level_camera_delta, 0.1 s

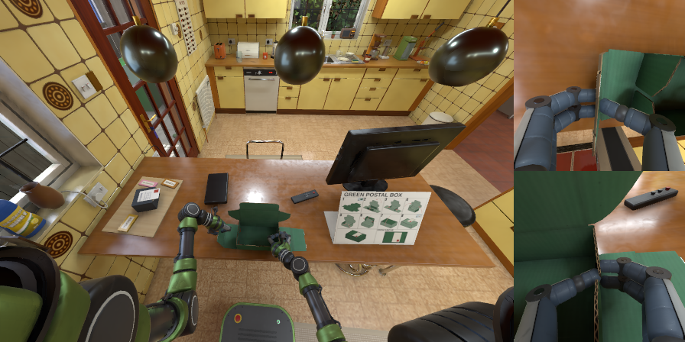R 116 893 370, 4 52 86, 100 -1 -5, 0, tips 0 -6 128, 12 7 130, -12 8 130. L -182 875 370, 18 98 4, 98 -18 -6, 0, tips 0 7 126, 12 -8 130, -12 -8 129. Base. Camera 927, 0 74 68, 100 0 0

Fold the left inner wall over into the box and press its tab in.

R500502500501500500500t500515490i500483485m500487494 L517477500513499508500t500494496i500506497m500506498 B500500500
